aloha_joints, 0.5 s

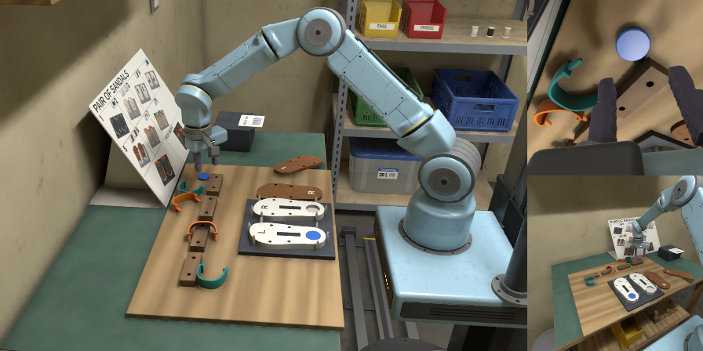R joints 24 46 19 83 -34 63 26, 637 -130 62, 0 0 -100, -69 -72 0, 43. Torso joints 508. Camera 412 987 718, 5 -86 -52, -100 -6 2
[0.420, 0.799, 0.332, 1.456, -0.586, 1.095, 0.458, 0.60, 0.508]

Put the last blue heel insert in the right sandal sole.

[0.418, 0.811, 0.327, 1.459, -0.584, 1.070, 0.469, 0.60, 0.508]
